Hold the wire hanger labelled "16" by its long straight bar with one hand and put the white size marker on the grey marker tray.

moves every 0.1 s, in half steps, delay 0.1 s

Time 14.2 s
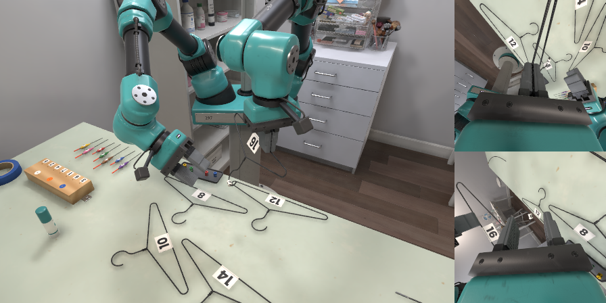C535 R485611382577557471441581503045 L521591381500600500404500473002

R502502501501500498500 L497498500500502500500
hold
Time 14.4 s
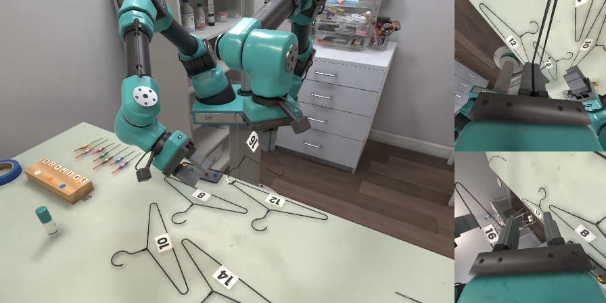C535 R486611382577556471442581503045 L521591381500600500404500473002

hold
hold
R518508499495498496474
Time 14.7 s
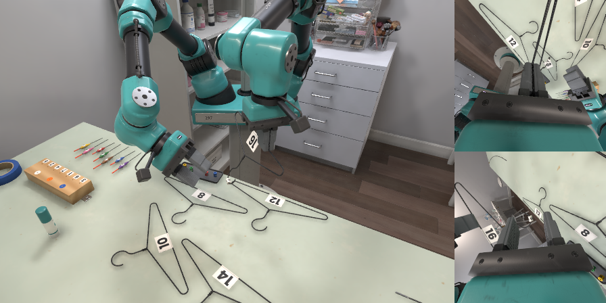C535 R486611382577556471442581503045 L521591381500600500404500473002

R537518498489496494500
R550526500484494491500
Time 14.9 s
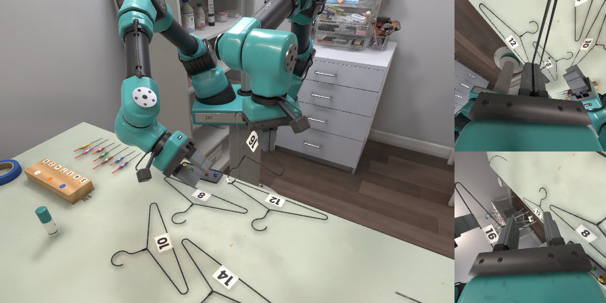C535 R488613382579554470443582501037 L521591381500600500404500473002

R550526503484494488500
R545526507490496493500
